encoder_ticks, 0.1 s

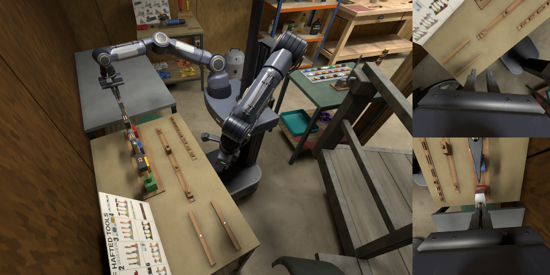R joints 10 61 43 38 -56 94 -77, 657 -237 1077, 0 0 -100, 100 0 0, 5. L joints 37 7 6 101 -9 59 -74, 375 427 1085, 12 -12 -99, -71 -71 0, 23. Torso joints 593. Base. Camera 622 800 1746, -30 -60 -74, -89 45 -1
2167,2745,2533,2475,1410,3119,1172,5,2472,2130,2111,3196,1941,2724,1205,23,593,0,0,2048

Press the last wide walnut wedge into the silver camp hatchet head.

2172,2748,2532,2483,1410,3109,1175,0,2471,2131,2111,3195,1940,2725,1206,23,593,0,0,2048
